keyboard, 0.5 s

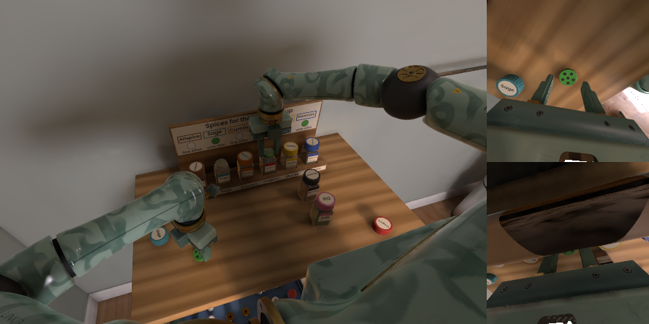R 66 500 567, 0 100 0, 96 0 28, 36. L -123 571 294, -1 100 1, 72 1 -69, 53. Base. Camera 609, -2 69 72, 100 2 0

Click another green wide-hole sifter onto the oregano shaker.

R> r8 x11
